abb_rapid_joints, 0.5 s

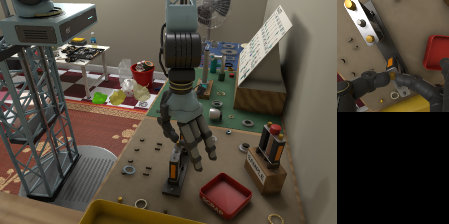R joints 0 60 -44 106 63 43 -42, 598 -342 886, 0 0 -100, 78 -63 0, 8, tips 0 -17 158, 30 100 175, 0 14 160, -30 100 175. Torso joints 621. Base. Camera 634 -916 1359, -10 84 -54, 99 12 0
MoveAbsJ [-0.4,59.7,-44.1,106.3,62.8,42.6,-41.6], vmax, fine, tool0;
g_MoveTo 8.0;
Set_thumb [0.0,-17.2,157.8];
Set_index [30.3,99.8,174.7];
Set_middle [0.0,14.1,159.7];
Set_ring [-30.3,99.6,174.8];
Set_torso [621.2];
Set_base [0.0,0.0,0.0];

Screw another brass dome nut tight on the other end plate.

MoveAbsJ [5.9,55.2,-34.6,106.4,52.6,35.9,-87.8], vmax, fine, tool0;
g_MoveTo 11.6;
Set_thumb [0.0,-18.7,157.8];
Set_index [30.3,117.3,163.2];
Set_middle [0.0,16.7,159.7];
Set_ring [-30.3,117.1,163.3];
